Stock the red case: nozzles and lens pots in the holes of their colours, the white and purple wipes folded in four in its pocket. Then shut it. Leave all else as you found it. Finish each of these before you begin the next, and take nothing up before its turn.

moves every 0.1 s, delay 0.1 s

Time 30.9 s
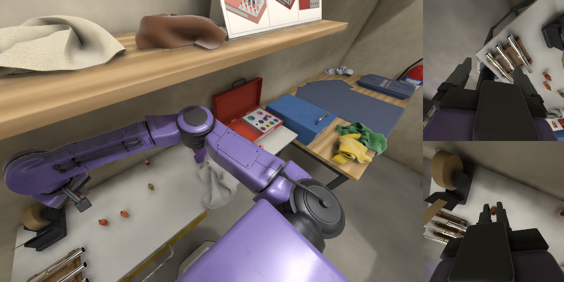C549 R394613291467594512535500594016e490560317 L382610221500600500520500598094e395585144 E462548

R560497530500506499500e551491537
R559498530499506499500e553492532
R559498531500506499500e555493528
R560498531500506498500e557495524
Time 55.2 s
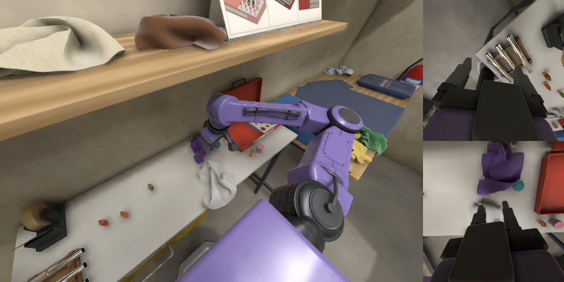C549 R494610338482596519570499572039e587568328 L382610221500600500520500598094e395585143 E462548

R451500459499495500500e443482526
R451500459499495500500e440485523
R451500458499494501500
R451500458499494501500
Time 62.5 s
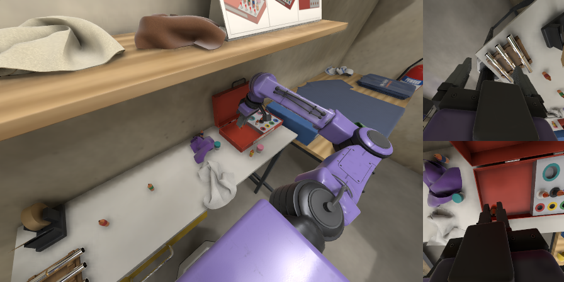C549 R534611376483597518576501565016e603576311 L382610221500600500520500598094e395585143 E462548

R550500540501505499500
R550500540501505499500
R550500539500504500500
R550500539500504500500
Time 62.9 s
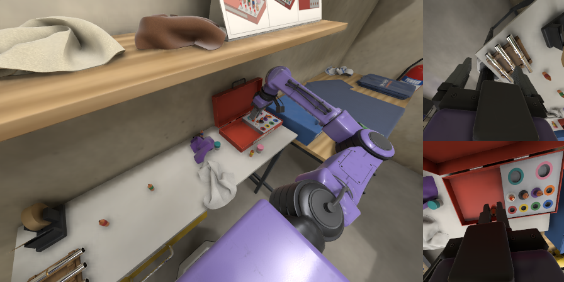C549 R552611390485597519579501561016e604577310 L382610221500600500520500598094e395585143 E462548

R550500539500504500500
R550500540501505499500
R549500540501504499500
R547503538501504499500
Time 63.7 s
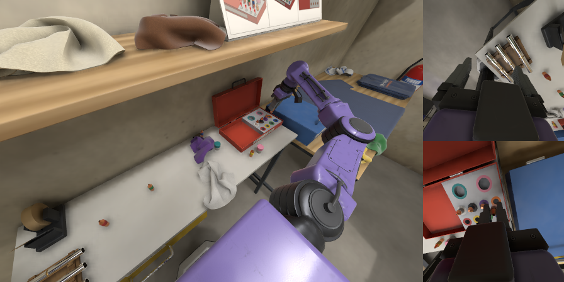C549 R582617414486597519584501554016e596573320 L382610220500600500520500598094e395585143 E462548

R500516501501500500500
hold
hold
hold
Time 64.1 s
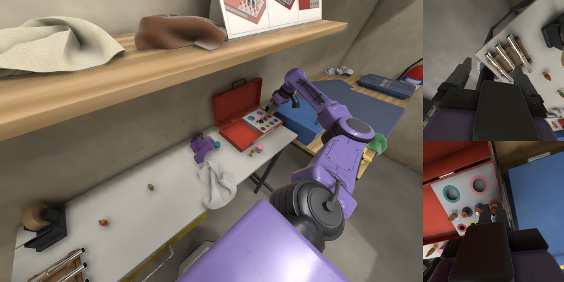C549 R582623415487597520584500554016e596574320 L382610221500600500520500598094e395585143 E462548

hold
R499500500
R497502501
R496503502
R497503502
R499503501
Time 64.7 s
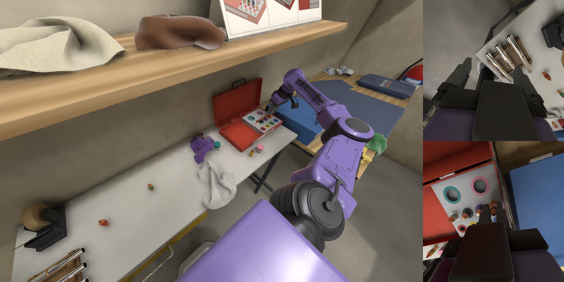C549 R581624415487597520584501554016e596574320 L382610221500600500520500598094e395585143 E462548

R500503500
R500503499
R500504499
R500505500
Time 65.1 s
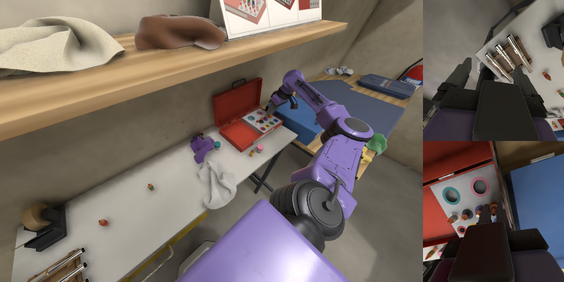C549 R581625415487597520584501554016e596574320 L382610221500600500520500598094e395585143 E462548

R500506500
R500506500
R500506500
R500506500
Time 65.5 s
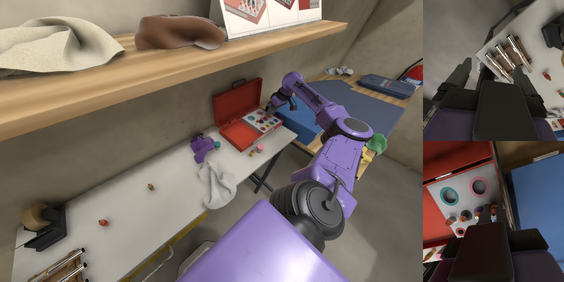C549 R581627415487597520584501554016e596574320 L382610221500600500520500598094e395585143 E462548

R500505500
R499504500
hold
R500502500
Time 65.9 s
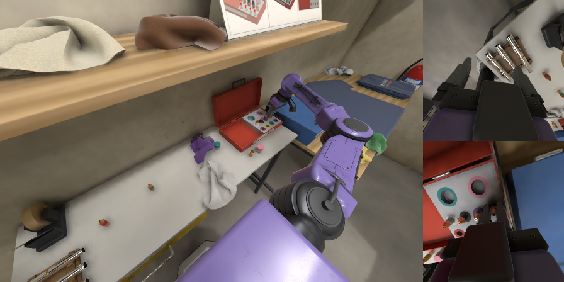C549 R581628415487597520584500554016e596574321 L382610221500600500520500598094e395585143 E462548

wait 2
R500501500
R500500500500500500515
R500500500500500500508
hold
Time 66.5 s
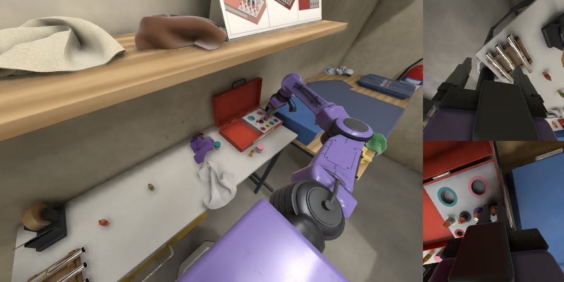C549 R581628415487597520584500554030e596574320 L382610221500600500520500598094e395585143 E462548

hold
R500499500
R500495500
R500490500
R500483500
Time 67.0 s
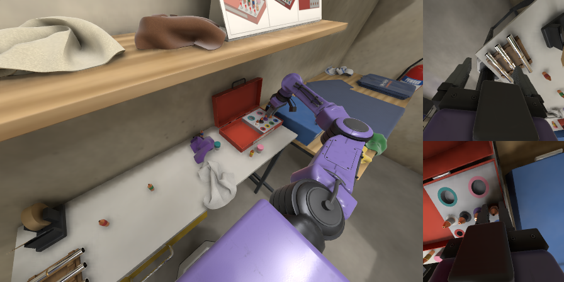C549 R581628415487597520584500554024e596574320 L382610221500600500520500598094e395585143 E462548

R500477500
R500471500
R499468500
R499476500
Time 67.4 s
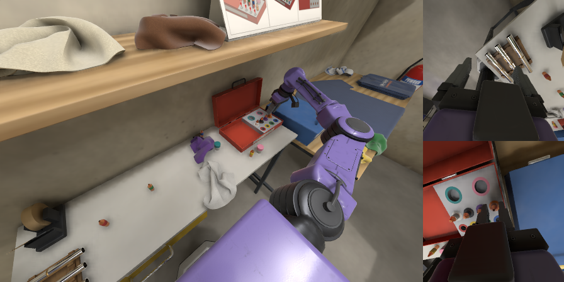C549 R581621415486597520584500554024e596574320 L382610221500600500520500598094e395585143 E462548

hold
hold
hold
R492499492500499500505
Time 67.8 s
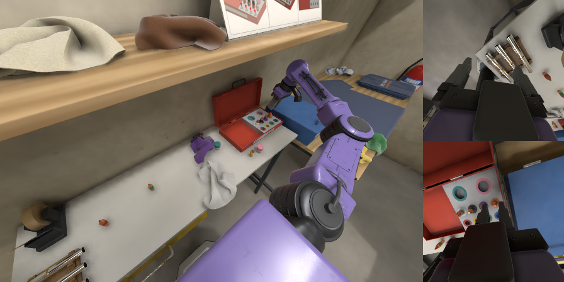C549 R581615415487597520584500554024e595573321 L382610221500600500520500598094e395585143 E462548

R481497482500499500506
R468494470500498500500
R460494463500498500504
R455494459500497500500
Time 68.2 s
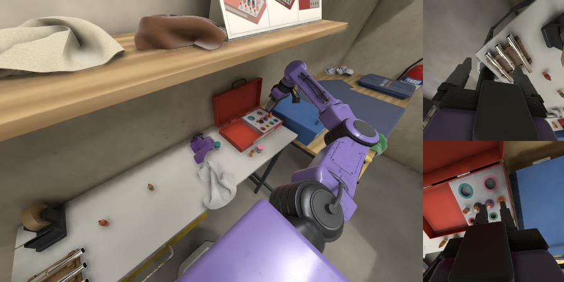C549 R576614410487597521584500555030e598574317 L382610221500600500520500598094e395585143 E462548

R453494457499497500504
R452494457499496500500
R452495457499496500500e508501489
R451496457499496500500e505497493
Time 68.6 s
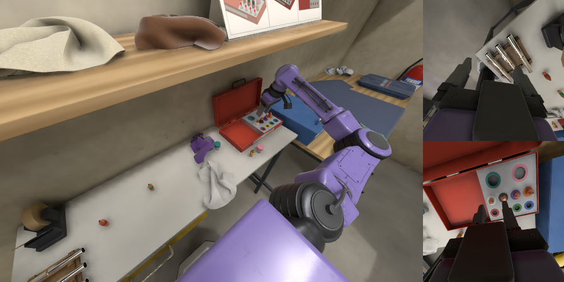C549 R560612395486597521582499557038e603578311 L382610221500600500520500598094e395585143 E462548

R451497457499496500500e503499495
R451498458499496501500e500499500
R451499459499495501505
R450500459499495501500
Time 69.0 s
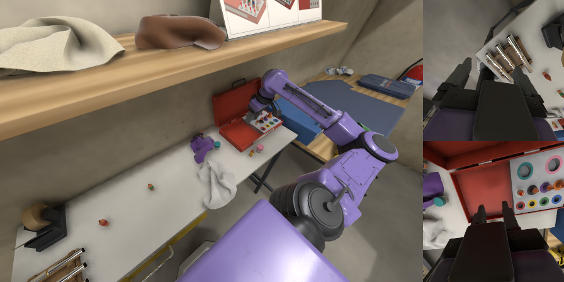C549 R543610380486597520579499561038e605577309 L382610221500600500520500598094e395585143 E462548

R449500458499494500497
R449500458499495500500
R450500459499495500500
R450501459499495500500
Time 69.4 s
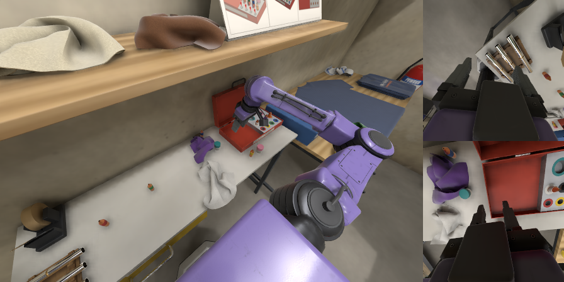C549 R525610366485597519575499566040e603576312 L382610221500600500520500598094e395585143 E462548

R451501459499495501500
R450500459499495501500
R451500460500495501500
R450500460500494500500
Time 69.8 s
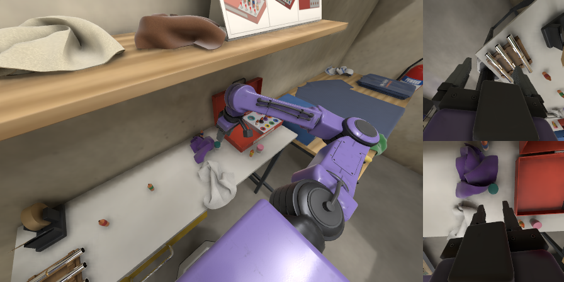C549 R508610351483597517571500570040e596573320 L382610221500600500520500598094e395585143 E462548

R451501460500494500500
R450500459499495500500
R450500459499495501500e451485528
R450500459499495501500e447486526
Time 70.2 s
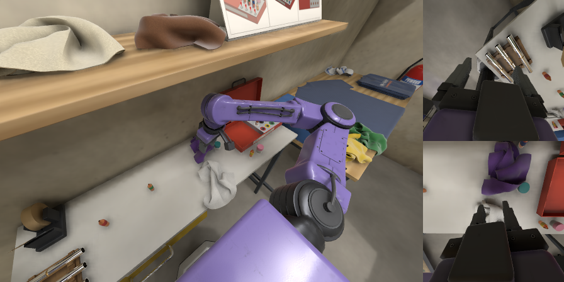C549 R490610336483597517566499575040e583567330 L382610221500600500520500598094e395585143 E462548

R450500460500495501500e443488523
R450500460500495501500
R450500460500495501500
R451500459499495501500e436485507
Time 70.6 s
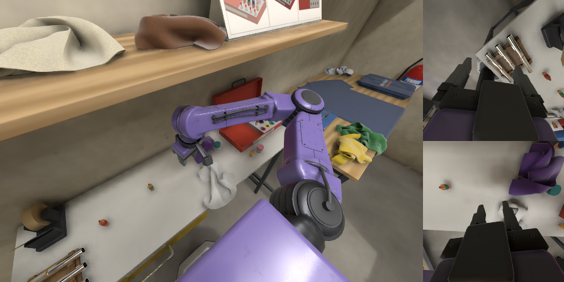C549 R473610322482597515562499578040e562562339 L382610221500600500520500598094e395585143 E462548

R450500459499495501500e436489503
R450500460500494501500e436491498
R450501460500494501500e435491492
R450502461500495501500e437494488
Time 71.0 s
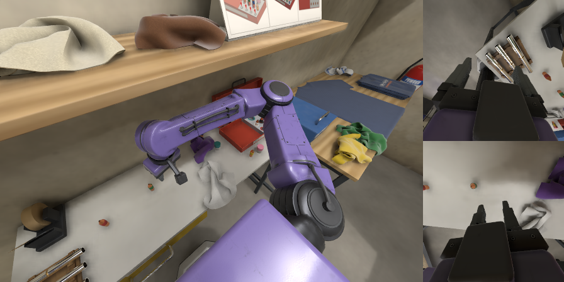C549 R455611307481597514557499582040e539557340 L382610221500600500520500598094e395585143 E462548

R449504461500495501500e439497484
R448507462499495501500e441501480
R448509463499494501500e443506477
R448511465499494501500e446510474
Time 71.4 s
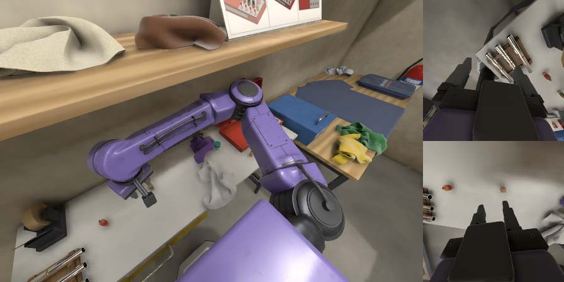C549 R438612293480597513552499586040e517555335 L382610221500600500520500598094e395585143 E462548

R448512466500494501500e449511471
R451513469500495501500e454513470
R456512472500496501500e461513471
R465509478500497501500e471512476
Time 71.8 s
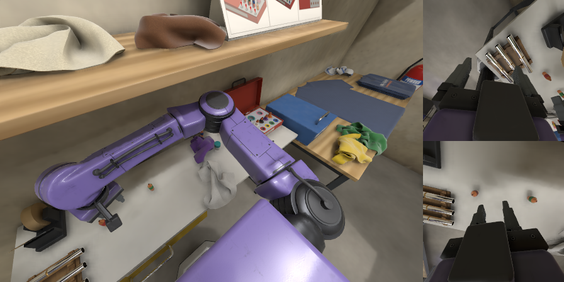C549 R420616280480597511546499589040e498558324 L382610221500600500520500598094e395585143 E462548

R475506484500497501500
R486503492
hold
hold
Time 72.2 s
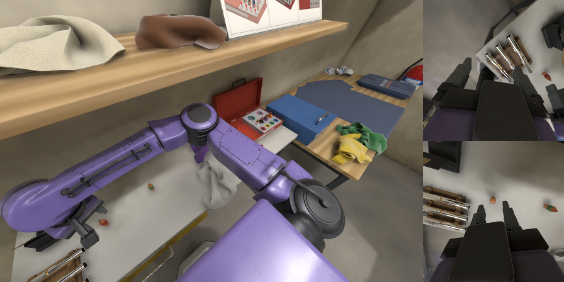C549 R410619274479597511543499590040e489561317 L382610221500600500520500598094e395585143 E462548

hold
hold
hold
R498505501500500501497
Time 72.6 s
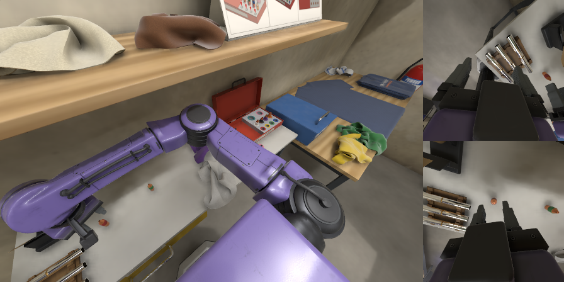C549 R409619274479597511543499591040e489561316 L382610221500600500520500598094e395585143 E462548

R497511502500500501493
R496518503
R496523503e497515500
R497524502
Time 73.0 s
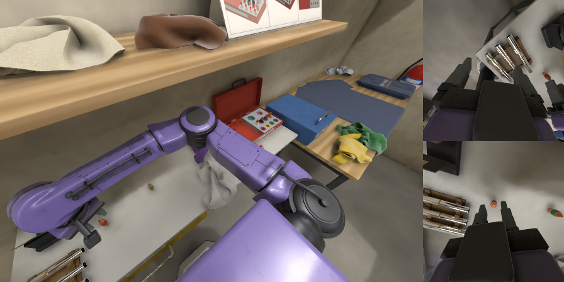C549 R408623274478597511543500590033e489563317 L382610221500600500520500598094e395585143 E462548

R498523501499500501497
R499518500500500501507
R500513500
R500507499500500500500
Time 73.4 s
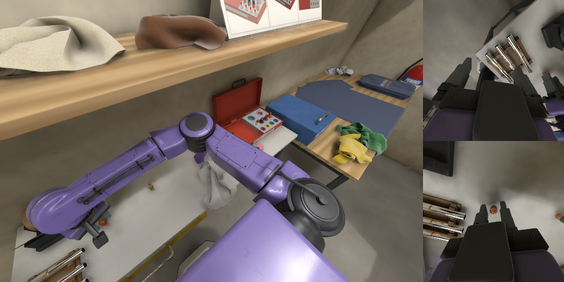C549 R407631275477597510543500590030e488568317 L382610221500600500520500598094e395585143 E462548

hold
hold
hold
R501499500500500500470
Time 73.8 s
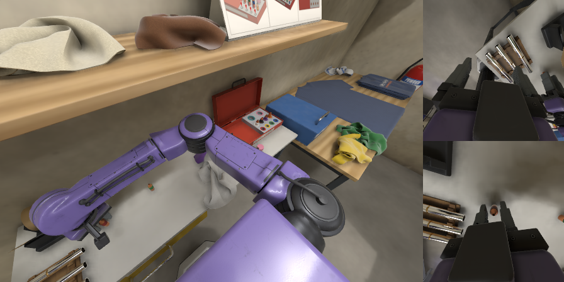C549 R407632275478597510543500590030e488569317 L382610221500600500520500598094e395585143 E462548

hold
hold
R500500501
hold
hold
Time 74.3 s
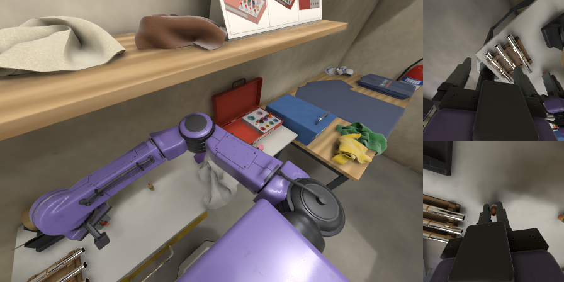C549 R407632275478597510543500590016e488568317 L382610221500600500520500598094e395585143 E462548

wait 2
R502488498e500497500
R504475496
R508458496
R513450499500501500500e510472505
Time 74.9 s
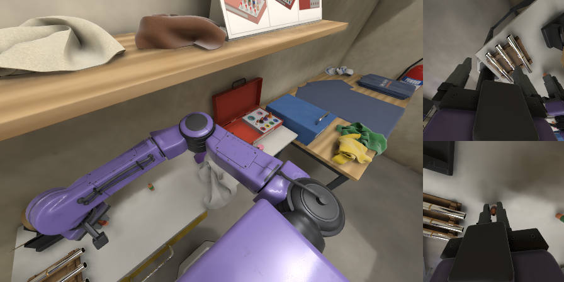C549 R408629274478597510543501590016e489567317 L382610221500600500520500598094e395585143 E462548

R524455510500502500500e521474515
R536468523500504500500e532481525
R545483535500505499500e542486532
R548493540500506499500e547493533
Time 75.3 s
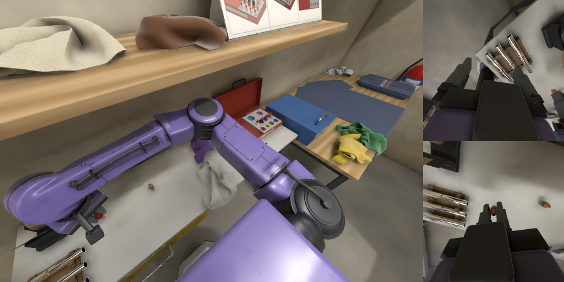C549 R415614277477597511544501590016e495558322 L382610221500600500520500598094e395585144 E462548

R549497542500506499500e551496531
R549499542500505499500e552499527
R549499542500505499500e556500524
R549500542500505499500e557502520
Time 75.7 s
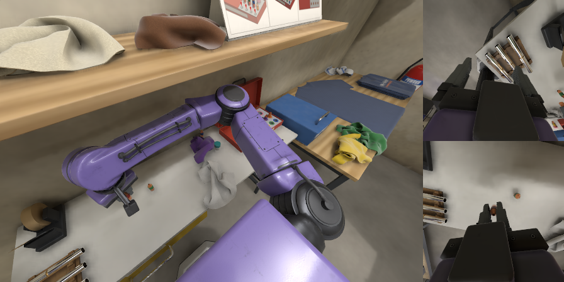C549 R432611291477597512550501586016e513556333 L382610221500600500520500598094e395585143 E462548

R549500542500506499500e559503516
R549499541500506499500e560506512
R549499541500506499500e562508508
R549499541500505499500e563510503
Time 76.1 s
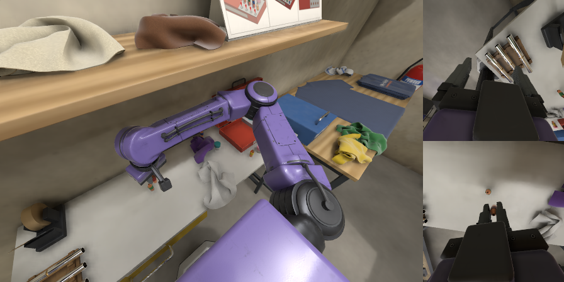C549 R449611306478597513556501583016e534558340 L382610221500600500520500598094e395585143 E462548

R549499542500505499500e563511498
R550499541500505499500e562512493
R550499540500506499500e561514489
R551499539500506499500
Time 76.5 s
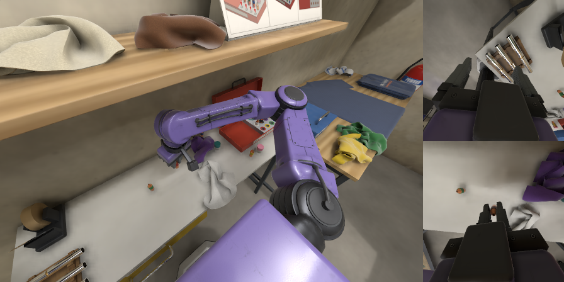C549 R466610321479597514561501579016e557562340 L382610221500600500520500598094e395585143 E462548

R552500538500506499500
R553501536500506499500
R554501535500506499500
R554501535500506499500
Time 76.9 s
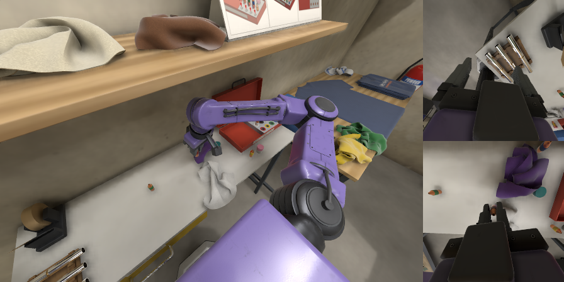C549 R484610334480597516566501575016e578567333 L382610221500600500520500598094e395585143 E462548

R554500535500506499500
R554501535500506499500
R555501535500506499500
R555501534500506499500
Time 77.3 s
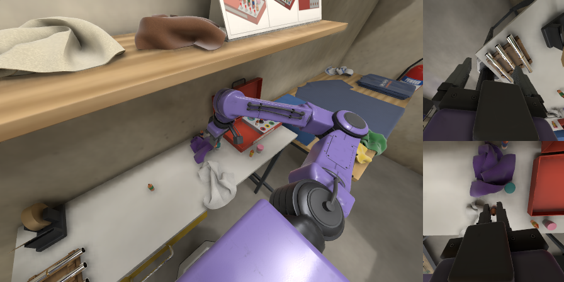C549 R503611347482597517571501570016e594572322 L382610221500600500520500598094e395585143 E462548

R555501534500506500500
R554501534501506500500
R554501535501506499500
R554500535500506499500
